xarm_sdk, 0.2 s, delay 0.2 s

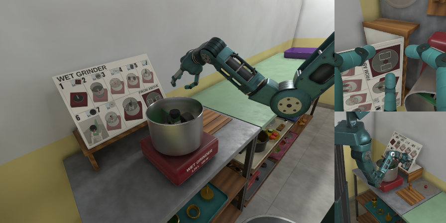R 391 458 265, 37 49 -79, -87 -11 -48, 52, tips 0 -34 152, 30 17 152, -30 17 153. Base. Camera -311 418 514, 86 15 -49, 10 -99 -12
arm.set_servo_cartesian([391.2, 458.4, 265.1, -148.4, 22.6, -69.3])
arm.set_gripper_position(297)
arm.move_thumb(0.0, -34.0, 152.2)
arm.move_index(29.5, 17.0, 152.1)
arm.move_middle(-29.6, 17.1, 152.6)
base.move(0.0, 0.0, 0.0)

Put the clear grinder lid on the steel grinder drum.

arm.set_servo_cartesian([492.0, 462.1, 228.8, -145.2, 13.2, -62.7])
arm.set_gripper_position(296)
arm.move_thumb(0.0, -34.1, 152.4)
arm.move_index(29.7, 17.0, 152.0)
arm.move_middle(-29.4, 17.3, 152.7)
base.move(0.1, 0.0, 0.0)
